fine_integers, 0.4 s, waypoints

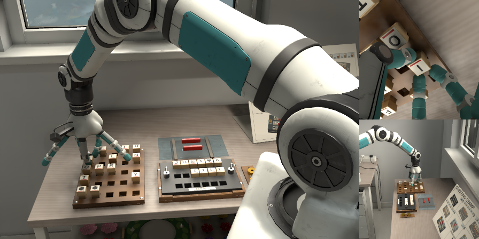R 672 -279 778, 0 0 -100, 48 -88 0, 25, tips 0 -20 147, 113 -36 129, 13 17 146, -12 17 146, -113 -36 129. Base. Camera 100 367 1350, 35 -80 -48, -92 -40 -1
67161,-27885,77806,-30404,-7840,12,2546,0,-1982,14667,11253,-3629,12923,1261,1746,14631,-1223,1686,14637,-11284,-3638,12895,0,0,0

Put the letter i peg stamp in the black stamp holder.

67190,-27921,78224,-30414,-7809,-12,2014,0,-1678,14510,11107,-3577,13070,1116,1575,14559,-1056,1456,14567,-11084,-3588,13095,12,-1,0
